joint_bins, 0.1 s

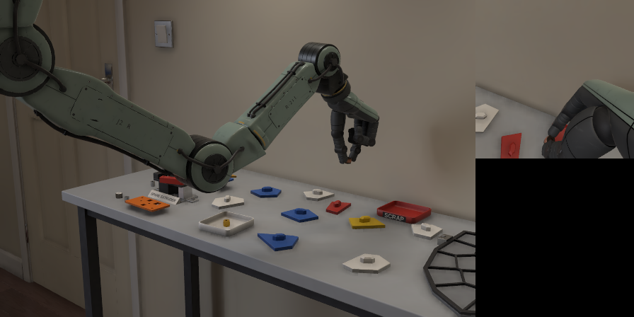R joints 13 51 77 2 -92 3, 821 -137 144, 0 6 -100, 97 -24 -1, 1, tips 20 42 149, 21 71 150, 8 52 82, -13 50 73. Torso joints 501. Camera -401 -961 499, 70 68 -24, 69 -72 -1

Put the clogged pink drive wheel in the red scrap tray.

131 136 110 126 138 132 1 128 128 128 128 128 128 128 128 128 128 128 128 128
